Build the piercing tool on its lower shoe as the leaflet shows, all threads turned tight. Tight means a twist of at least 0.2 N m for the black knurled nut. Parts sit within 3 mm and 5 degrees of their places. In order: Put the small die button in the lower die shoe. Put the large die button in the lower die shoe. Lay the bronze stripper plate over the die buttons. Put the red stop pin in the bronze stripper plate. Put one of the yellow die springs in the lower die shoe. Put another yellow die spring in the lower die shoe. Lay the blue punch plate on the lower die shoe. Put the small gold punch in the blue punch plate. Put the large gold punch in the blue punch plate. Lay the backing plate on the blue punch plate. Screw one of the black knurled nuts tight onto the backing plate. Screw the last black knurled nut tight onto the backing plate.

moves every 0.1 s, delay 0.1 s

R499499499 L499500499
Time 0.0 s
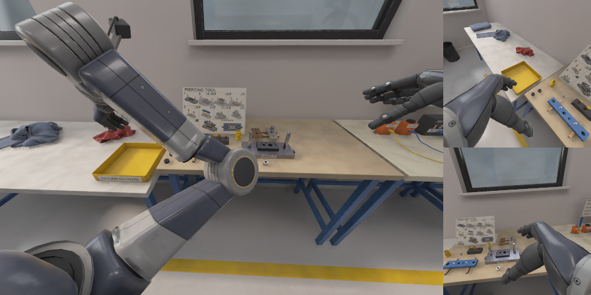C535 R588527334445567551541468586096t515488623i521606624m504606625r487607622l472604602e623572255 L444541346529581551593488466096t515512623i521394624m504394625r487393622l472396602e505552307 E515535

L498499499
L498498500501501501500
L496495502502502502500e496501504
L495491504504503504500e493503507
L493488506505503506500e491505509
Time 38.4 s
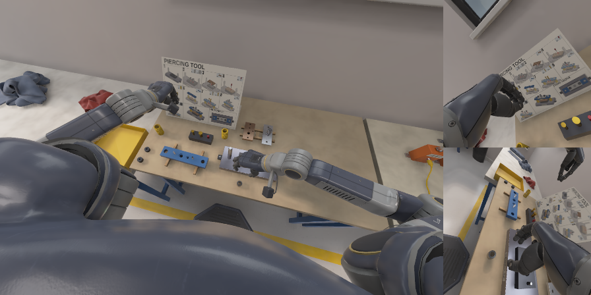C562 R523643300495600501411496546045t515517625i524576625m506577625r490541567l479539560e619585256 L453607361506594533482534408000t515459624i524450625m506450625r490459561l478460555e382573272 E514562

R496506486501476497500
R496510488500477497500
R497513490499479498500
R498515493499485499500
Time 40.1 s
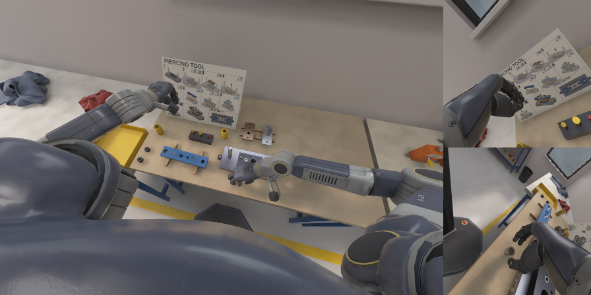C562 R522662295500600500400500506036t515522625i524572625m506572625r490541567l479539560e615584268 L453607361506594533482534408000t515459624i524450625m506450625r490459561l478460555e382573272 E514562

R500512498t500504500i500496500m500495500
Rt500505500i500496500m500495500
Rt500505500i500496500m500495500
Rt500505500i500496500m500495500
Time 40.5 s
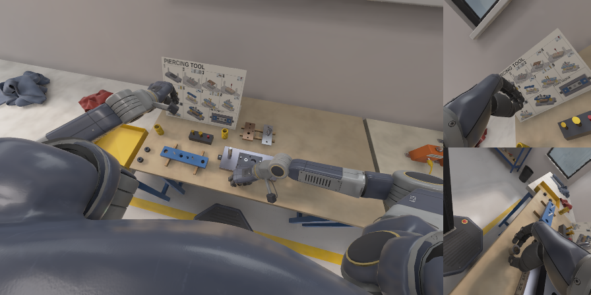C562 R522665295500600500400500506025t515527625i524567625m506566625r490541567l479539560e614586268 L453607361506594533482534408000t515459624i524450625m506450625r490459561l478460555e382573272 E514562

Rt500505500i500496500m500495500
Rt500505500i500496500m500499500
Rt500500499i500496500
Ri500496500m500500499
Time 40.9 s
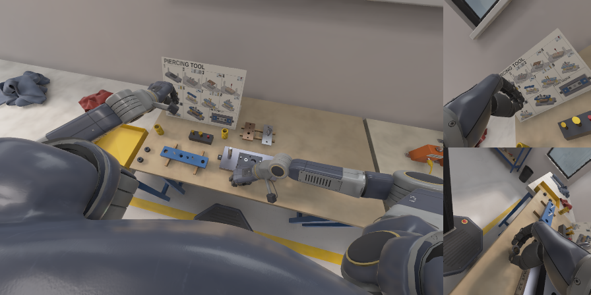C562 R522665295500600500400500506019t515530625i524563625m506564626r490541567l479539560e614585268 L453607361506594533482534408000t515459624i524450625m506450625r490459561l478460555e382573272 E514562

Rt500506499i499500500m500497499
Rt501512498i499499500m500495499r500500498l500501498
Rt501513497i499498499m500495498r500500497l501500497
Ri499496498m500494498l501500497
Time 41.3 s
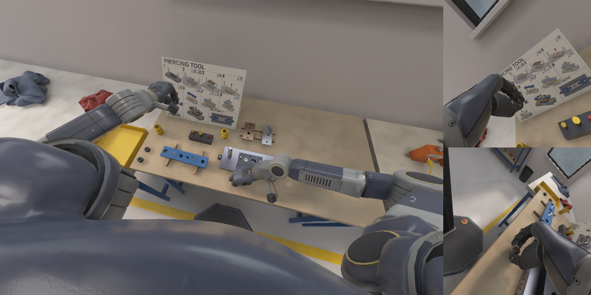C562 R522665295500600500400500506017t515531625i524563626m507564626r490541565l479539558e614585268 L453607361506594533482534408000t515459624i524450625m506450625r490459561l478460555e382573272 E514562

Rr500500497l501500497
Rr500500497
Rm499493497r500500497l500500498
R500500500r500500497l500500498
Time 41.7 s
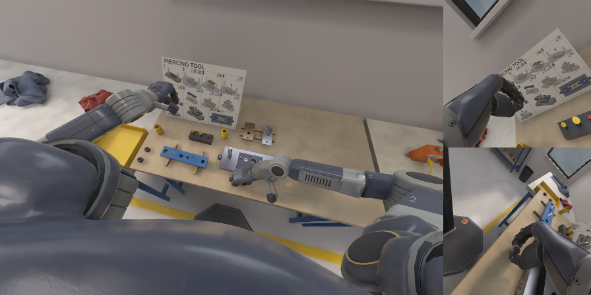C562 R522665295500600500400500506017t515532624i523563625m507564626r490540561l479539555e614585268 L453607361506594533482534408000t515459624i524450625m506450625r490459561l478460555e382573272 E514562

Rl500500498
R500500499t500511497i500496499r500501497l500501498
Rl500501498
hold
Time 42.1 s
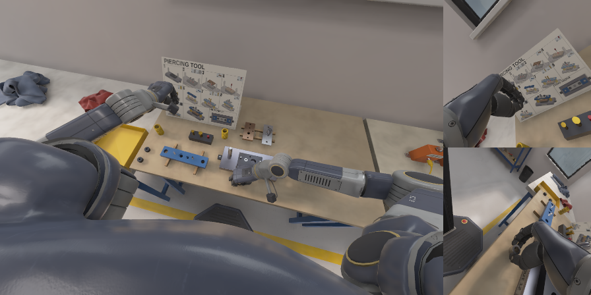C562 R522665295500600500400500506017t516532624i524562625m506564625r490541558l479540552e614586268 L453607361506594533482534408000t515459624i524450625m506450625r490459561l478460555e382573272 E514562

R501492500501503501500t500512497i499496499m500493498r499501498l500501499
R503479502504507502500l500501499
R506472506506511503500
R510472511507516504500i499495499m500492497r500501499l500501499
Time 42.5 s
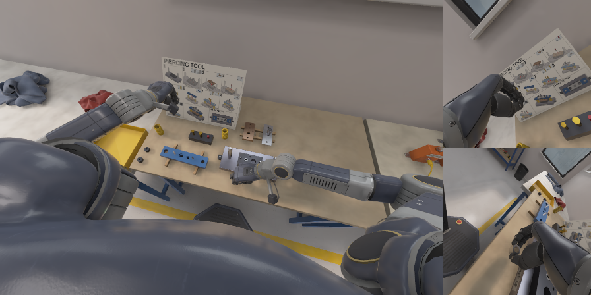C562 R523658296498600505401497516017t515532625i523563625m506564626r490542556l478541551e617584262 L453607361507594533482534408000t515459624i524450625m506450625r490459561l478460555e382573272 E514562

R514476515507520505500
R515479517505522505500t500513497r500501499
R515482518502523504500t500513496
R514484519499523503500
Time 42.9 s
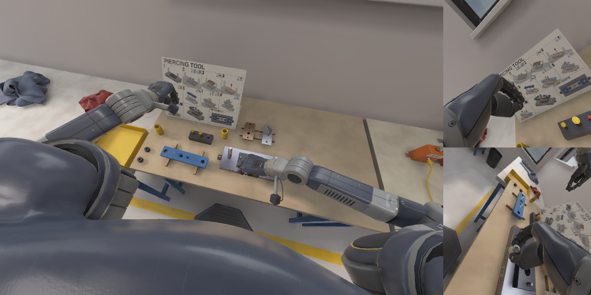C562 R529649305494599513412489546016t515532625i523562625m506564626r490543556l478542550e620589245 L453607361506594534482534408000t515459624i524450625m506450625r490459561l478460555e381573272 E514562

R515486521497522502500
R516487523494521500500
R516492523493520499500
R514501521493517499500
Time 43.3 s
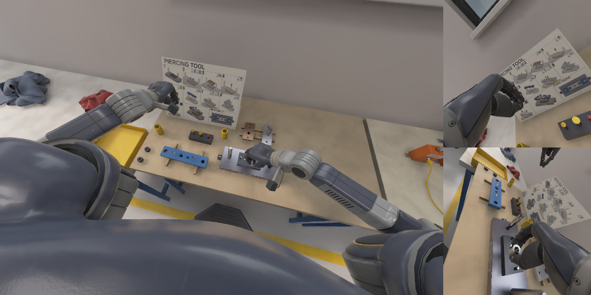C562 R536644314496600507431493572016t515532625i523562625m506564626r490543556l478542550e615597242 L453607361506594533482534408000t515459624i524450625m506450625r490459561l478460555e382573272 E514562

R510510515494512499500
R505516507496507499500
R501516501499503499500
R500510498
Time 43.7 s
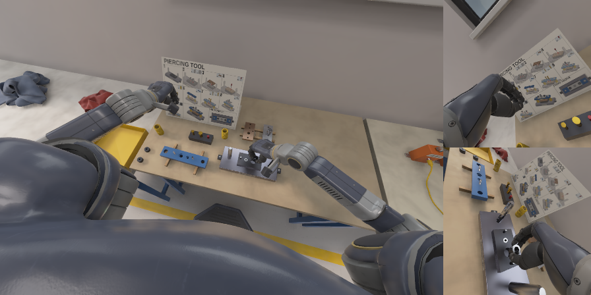C562 R538650319498600501441498581016t515532625i523562625m506564626r490543556l478542550e612601244 L453607361506594533482534408000t515459624i524450625m506450625r490459561l478460555e382573272 E514562

R500505498
hold
hold
Rt499512496m500491496
hold
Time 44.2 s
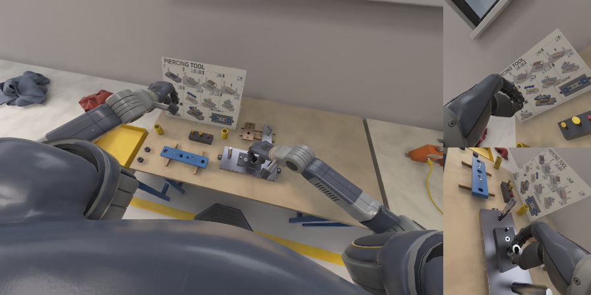C562 R538651318498600501441498581016t515532625i523562625m506564626r490543556l478542550e612601243 L453607361506594533482534408000t515459624i524450625m506450625r490459561l478460555e382573272 E514562

R500501499502500500500
R500503499505500500500
R499504498507500501500
R500503497506500501500
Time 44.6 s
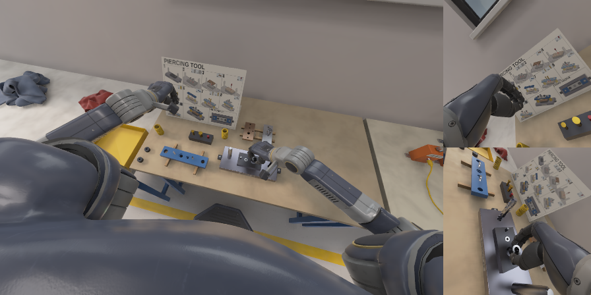C562 R538652319498600506441494580017t514531624i523562625m506564625r490543556l478542550e611602240 L453607361506594533482534408000t515459624i524450625m506450625r490459561l478460555e382573272 E514562

R500503497504500501500
R500503499
R501502498
R501501496
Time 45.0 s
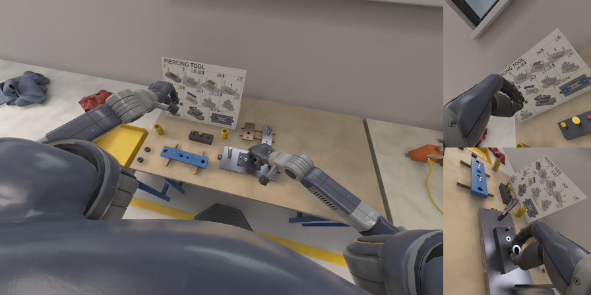C562 R538653319497599511441489580017t514531624i523562625m506564625r490543556l478542550e611603237 L453607361506594534482534408000t515459624i524450625m506450625r490459561l478460555e382573272 E514562

R501501497498500499500
R501501499495500499500
R501501500493500499500
R500501501493500499500
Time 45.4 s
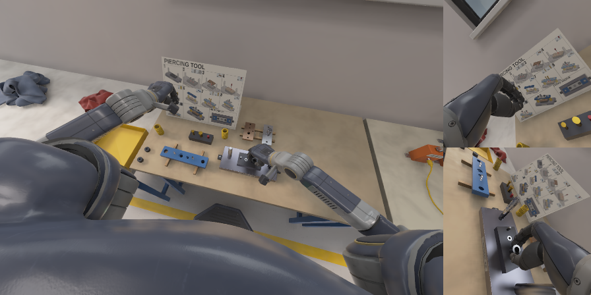C562 R538654318498600506441494580016t514532624i523562625m506564625r490543556l478542550e611602240 L453607361506594533482534408000t515459624i524450625m506450625r490459561l478460555e382573272 E514562

R500501500495501499500
R500501500
hold
hold
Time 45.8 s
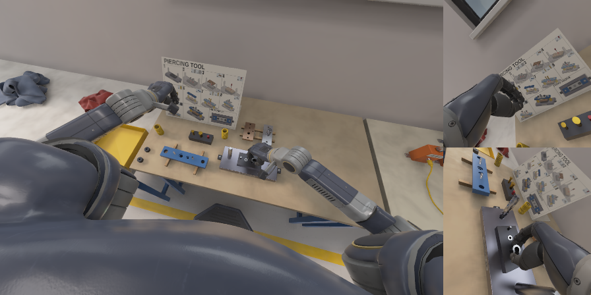C562 R538655318499600500441499581016t514532624i523562625m506564625r490543556l478542550e611602243 L453607361506594533482534408000t515459624i524450625m506450625r490459561l478460555e382573272 E514562

R501499499t502512497i500496499
hold
hold
Rt500506498i499498499m500495498
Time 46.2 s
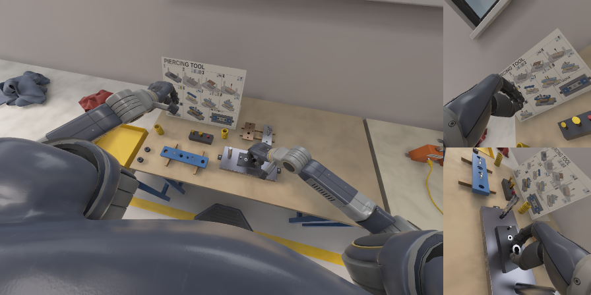C562 R538654318499600500441499581016t515532624i524562625m506564625r490543556l478542550e611602243 L453607361506594533482534408000t515459624i524450625m506450625r490459561l478460555e382573272 E514562

R500498499t499500500i499500500m500501500
Rt499499500i500502500m500502500
Rt499498500i500503500m500503500
Rt500497500i500504500m500504500
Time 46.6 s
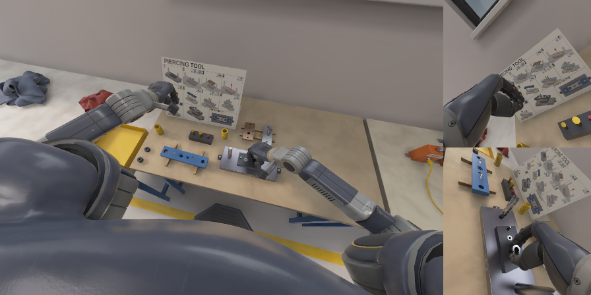C562 R538654318499600500441499581020t515530625i524564625m507566625r490543556l478542550e611602243 L453607361506594533482534408000t515459624i524450625m506450625r490459561l478460555e382573272 E514562

Rt500494500i500505500m500504500r500499502l500499501
Rt500495500m500502500r500498506l501498505
Rr500499504l500498504
Rr500499503l501498506
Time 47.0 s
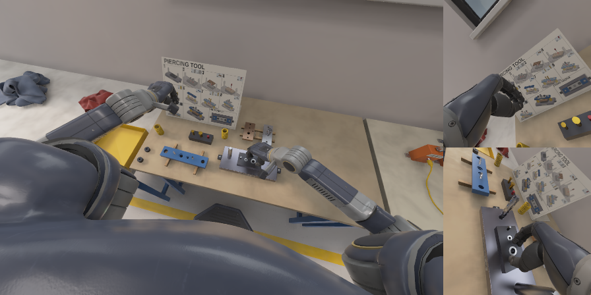C562 R538654318499600500441499581030t514524625i524569625m507570625r490541559l478540553e611602243 L453607361506594533482534408000t515459624i524450625m506450625r490459561l478460555e382573272 E514562

Rt501500500r500499505
R501497499l501500504 L503500499t500497499m500501499
R502480499501502500500r500500504l500500502 L517505500499505500500t500507501i501491502m500491501r500500501
R507462499502505501500 L532511501499511501500t500527502i502473503m501474502r500501503l500500502
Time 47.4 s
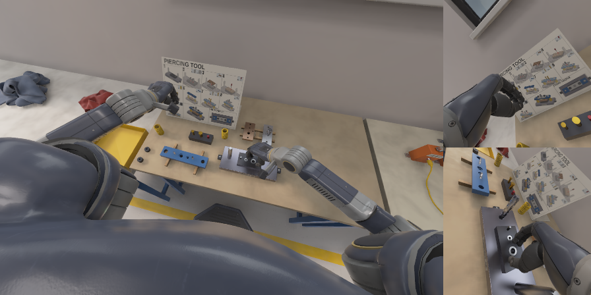C562 R538653318499600500442499581030t515524625i524569625m507570625r490540565l479539559e611602243 L454607361507594533482534408000t515459624i524450625m506449625r490459561l478460555e382574274 E514562

R521452500504512502500 L543514502499517501500t500539500i502465501m501464501r500501505e508499532
R534449501505518503500 L549516502499521501500t500533499i500471499m500467499r500501503e510495536
R544455501507521503500 L547515502500522501500t500519498i498480497m499480498r500500502l500500502e511492535
R550463501508522503500 L544514501501523501500e511486534
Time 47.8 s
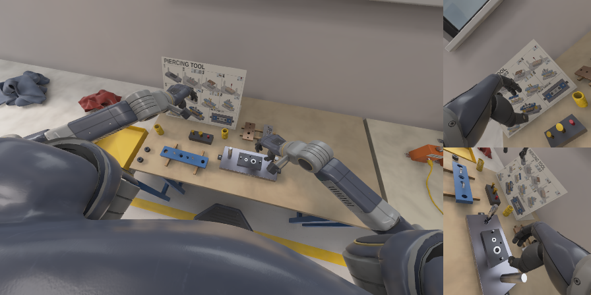C562 R548632319496600508459491591030t515524625i524569625m507570625r490540566l478539559e614599233 L473614362514595529457532415068t515496625i526414627m507411626r490460565l478460557e386572289 E514562

R552470502508523502500 L540512501502523502500
R552475502508524501500 L538512501503523503500l501501501
R553478502508524501500 L537513502503523503500
R555478502508523500500 L537512502503523504500
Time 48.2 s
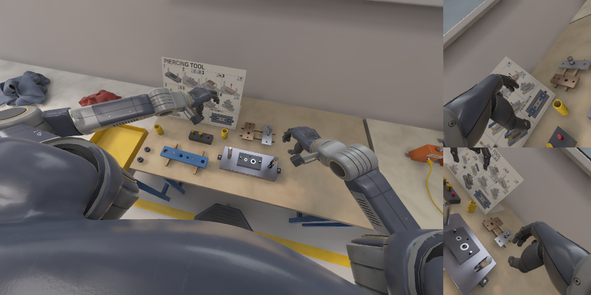C562 R571619321498598521494479598030t515524625i524569625m507570625r490540566l478539559e611600219 L491620363519595525430531436079t515500624i524406625m506406625r490460566l478460559e393562305 E514562

R557477503508521499500e495500485 L537512501502523506500
R556477503507519498500e499498491 L537512500501522506500
R544482502505514498500e501498496 L536511502501520506500
R529489501503508499500e502497499 L535510504501519507500e597434529
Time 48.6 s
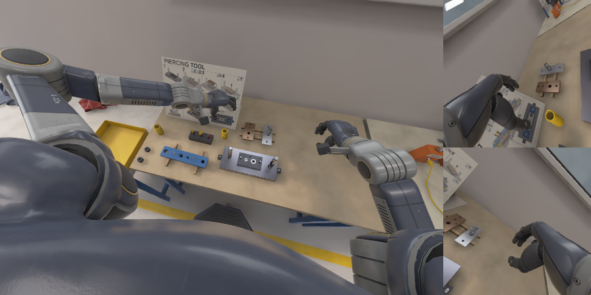C562 R595610323507595531522468592030t515524625i524569625m507570625r490540566l478539559e610600214 L507626364519596521410525465079t515500624i524406625m506406625r490460566l479461559e419535325 E514562

R517493500502504499500 L533507503500518506500e584462516
R508496499501502499500 L529509499499516506500e557490509
R502497499 L526511500498515507500e538508508
R499498499 L528516501496516508500e535521510
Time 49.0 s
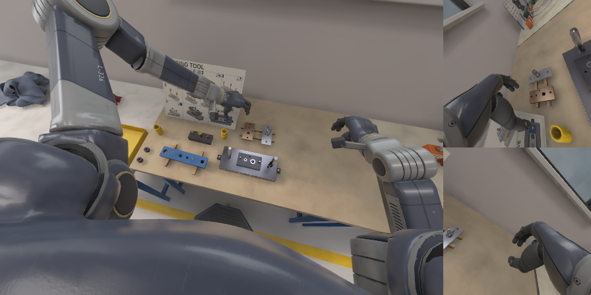C562 R602607323510594532527466590030t515524625i524569625m507570625r490540566l478539559e609599213 L520630365514598516402516489079t515500624i524406625m506406625r490460566l479461559e446527330 E514562

L532520502494517509500e540529510
L533527502493517509500e543539508
L529533502493516508500e542550505
R500499499 L519531501494511506500e532547501
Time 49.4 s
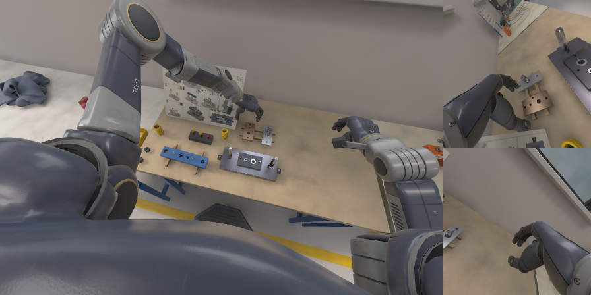C562 R602607323510594532527466590030t515524625i524569625m507570625r490540566l478539559e610599213 L534641366504600505401503514079t515500624i524406625m506406625r490460566l479461559e464543334 E514562

L507525500497506503500e515537500
L500516500e502525500
L498509500e499515500
L498504500e499508500
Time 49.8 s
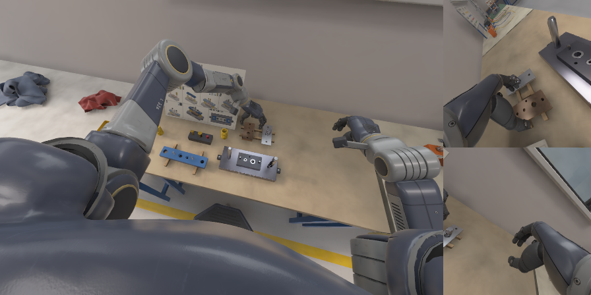C562 R602607323510594532527466590030t515524625i524569625m507570625r490540566l478539559e610598213 L538651366500600500403500523079t515500624i524406625m506406625r490460566l479461559e467554333 E514562

hold
hold
hold
hold
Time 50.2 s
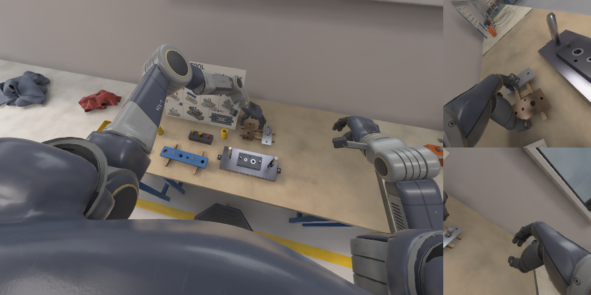C562 R602607323510594532527466590030t515524625i524569625m507570625r490540566l478539559e610599213 L538652366500600500403500522079t515500624i524406625m506406625r490460566l479461559e467555334 E514562

hold
R498499499
R497499499 L497499500
R497499499 L497499500
hold
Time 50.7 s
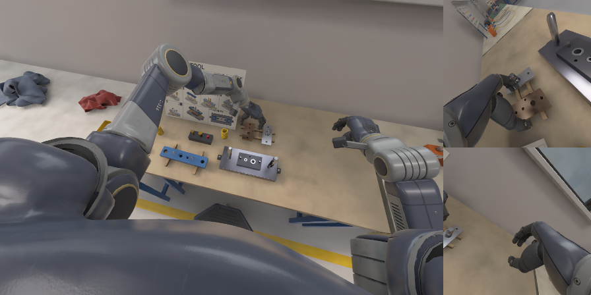C562 R602607323510594532527466590030t515524625i524569625m507570625r490540566l478539559e610599213 L537652367500600500402500522079t515500624i524406625m506406625r490460566l479461559e467555334 E514562

hold
L498509498t500497500i500504500m500502500
L498518498t500495500i500506500m500505500e499523499
L498523498500501500500t500495500i500506500e499529497
R499499500500501500500 L497522499t500495500i500506500m500505500e501529497
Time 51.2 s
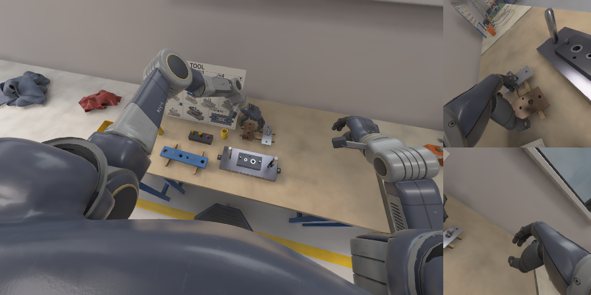C562 R602607323510594532527466590030t515524625i524569625m507570625r490540566l478539559e610599213 L537657366500600500403500522072t515497624i524411625m506409625r490460566l479461559e466562333 E514562

L498517498t500495500i500506500m500505500e502523497
R498499499 L499511499t500495500i500506500m500505500
L499505499t500495500i500505500m500505500
Lt500496500i500501500m500505500
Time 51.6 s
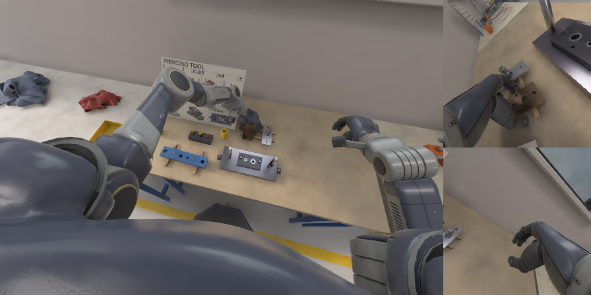C562 R602607324510594532528466590030t515524625i524569625m507570625r490540566l478539559e610599214 L537664366500600500403500523060t515491624i524417625m506415625r490460566l479461559e467569332 E514562

Lt500496500m500505500
Lt500496500m500505500
Lt500496500m500500499
Lt500501500m500501499
Lt500490499i499506500m500506499r500500499l500500499
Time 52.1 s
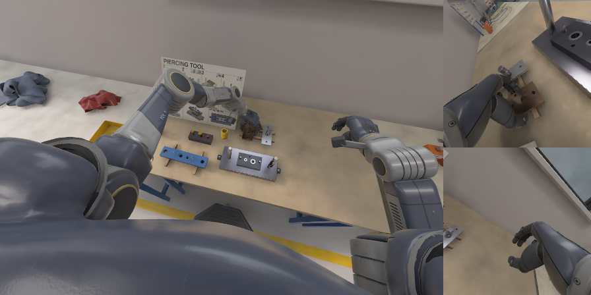C562 R602607324510594532528466590030t515524625i524569625m507570625r490540566l478539559e610599214 L537664366500600500403500523053t515486624i524418625m506418625r490460566l479461559e467569332 E514562

Lt501480497i499512499m500513498r500500497l500500497
Lt502471494i499515499m500516497
Li499514498r500500497l501499497
L498497499t502471493i499515498m499516496r500500497l501499498
L498484495500499500500l501499498e489488504
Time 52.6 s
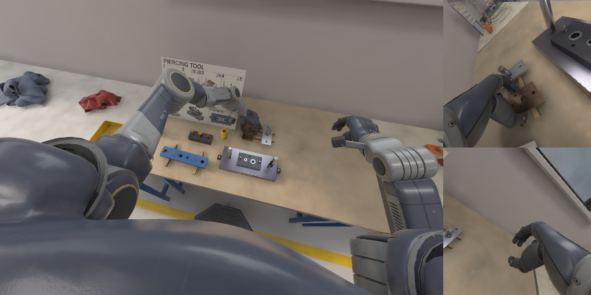C562 R602607324510594532528466590030t515524625i524569625m507570625r490540566l478539559e610599214 L537664366500600500403500523050t515485624i524419625m507419625r490460562l479460556e466569332 E514562

L497470489r500500497l500500498e479478508
L496465477500496499500l500500498e471468508
L494467465500494500500r500499497l500500498e473462506
L493472456500490500500e481457502
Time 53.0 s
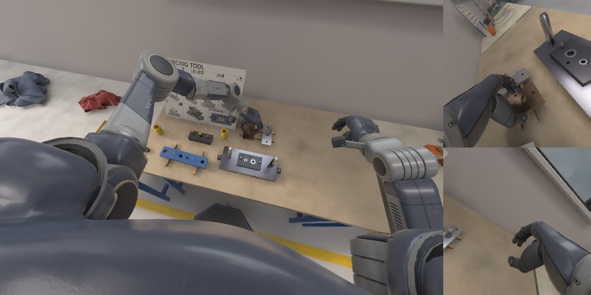C562 R602607323510594532528466590030t515524625i524569625m507570625r490540566l478539559e610599213 L535652357500600500402500518050t515485624i524420625m506420625r490460559l479460553e455555335 E514562

L492479451500483500500r500499498l500499498
L491486450499479500500
L493490456499477500500
L496491469499479499500r499499499
